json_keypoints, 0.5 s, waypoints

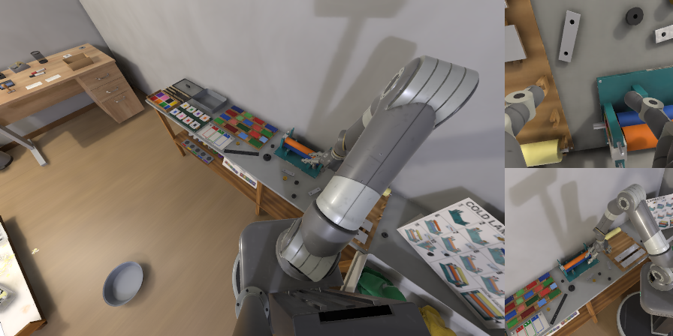R 452 -275 102, 4 2 -100, 82 57 5, 102, tips 0 -69 176, 30 123 158, 0 56 178, -30 125 157. Base. Camera 10 151 897, 54 -4 -84, -8 -100 0
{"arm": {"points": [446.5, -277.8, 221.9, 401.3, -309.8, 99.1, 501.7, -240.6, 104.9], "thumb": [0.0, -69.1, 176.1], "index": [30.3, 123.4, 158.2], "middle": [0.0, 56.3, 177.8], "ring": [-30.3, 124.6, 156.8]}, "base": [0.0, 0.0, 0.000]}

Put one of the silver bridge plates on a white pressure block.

{"arm": {"points": [386.6, -247.3, 194.6, 352.3, -261.0, 73.3, 428.2, -229.9, 76.1], "thumb": [0.0, -51.9, 176.2], "index": [30.3, 125.0, 157.4], "middle": [0.0, 31.6, 160.0], "ring": [-30.3, 125.2, 157.3]}, "base": [0.1, 0.0, 0.000]}
